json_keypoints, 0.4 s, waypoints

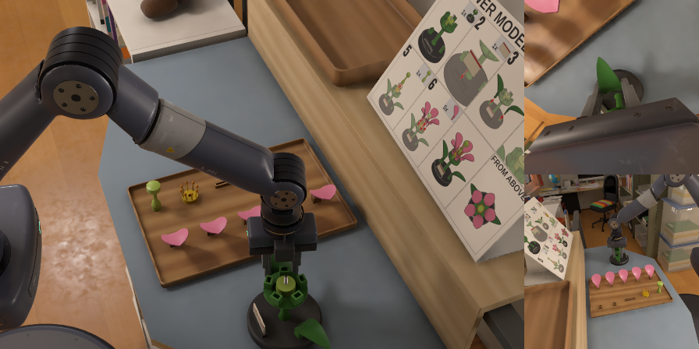R 602 -82 79, 0 -1 -100, 100 -6 0, 36. Base. Camera 459 -800 1098, 10 68 -73, 99 -15 0
{"arm": {"points": [601.4, -80.9, 199.5, 573.8, -79.8, 79.4, 629.8, -83.4, 79.6]}, "base": [0.0, 0.0, 0.000]}

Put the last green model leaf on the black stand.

{"arm": {"points": [601.2, -81.0, 190.1, 591.3, -81.2, 70.1, 611.8, -82.5, 70.1]}, "base": [0.1, 0.0, 0.000]}
